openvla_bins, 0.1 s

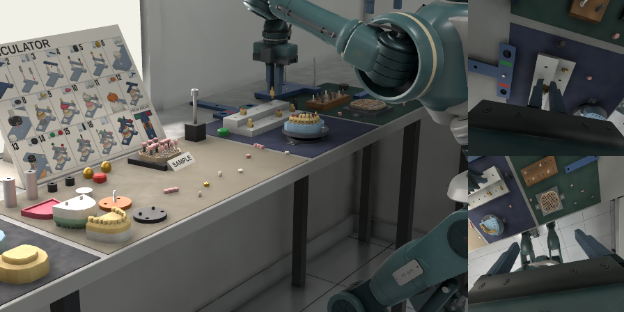R 379 -378 1972, 0 95 31, 71 -22 67, 110. L 106 -176 2041, 0 95 31, 80 19 -57, 13. Base. Camera 553, 0 -95 -31

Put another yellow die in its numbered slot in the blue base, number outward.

128 128 128 128 128 128 255 132 128 119 128 117 124 19 128 128 128
